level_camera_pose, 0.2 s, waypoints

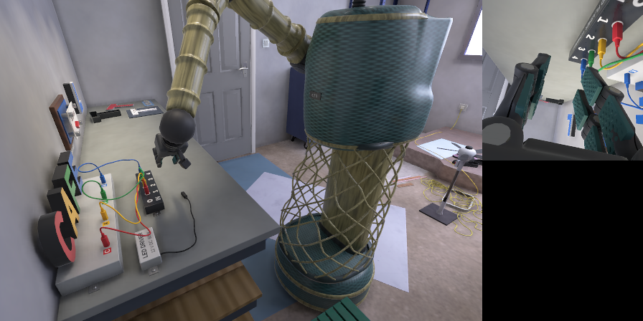R -256 349 707, -41 67 62, -86 -6 -50, 40. Base. Camera 516, -1 46 89, 100 2 0
R436587427459567562414494450040 B500500500

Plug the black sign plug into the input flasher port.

R444599424451549572417498445040
